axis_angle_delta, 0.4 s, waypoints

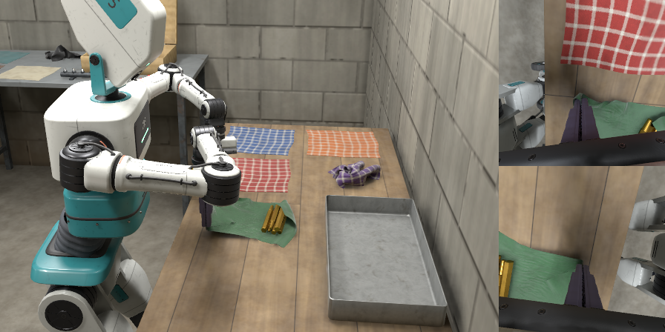R 298 42 37, 0 0 -100, -100 6 0, 2. L 316 244 37, 3 -17 -99, 99 17 0, 2. Base. Camera 432 -1441 876, -1 91 -41, 100 1 0

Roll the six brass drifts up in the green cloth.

right position: 0.3 0.0 0.8; rotation: -0.52 0.84 -0.14 0.3; gripper: 0.3
left position: 0.2 0.0 0.6; rotation: 0.82 -0.09 -0.57 0.1; gripper: 0.3
base: 0.0 0.0 0.0
